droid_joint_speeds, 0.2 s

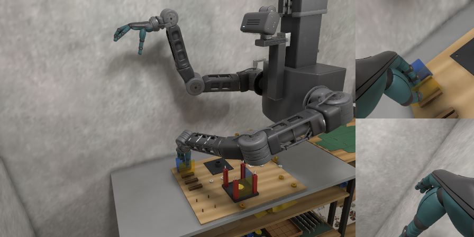R joints 88 13 -9 81 10 -94 8, 666 -286 709, 59 -6 -80, 80 -7 59, 96, tips 15 -12 123, 21 106 124, 4 106 125, -13 107 122. L joints 75 1 -96 67 100 -47 -37, 484 -189 92, 1 0 -100, 8 100 0, 10, tips 15 -32 124, 24 -57 125, 6 -57 125, -10 -40 66. Torso joints 357. Base. Camera 808 879 830, -25 -88 -39, -94 31 -10

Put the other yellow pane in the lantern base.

[0.00, 0.00, 0.00, 0.00, 0.00, 0.00, 0.00, 0.00, 0.000, 0.000, 0.000, 0.000, 0.000, 0.000, 0.000, 0.000, 0.000, 0.000, 0.000, 0.000, 0.00, 0.00, 0.00, 0.00, 0.00, 0.00, 0.00, 0.99, 0.000, -0.017, -0.002, 0.000, 0.015, 0.000, 0.000, 0.016, 0.000, 0.000, 0.000, 0.000, 0.000, 0.000, 0.000, 0.00]
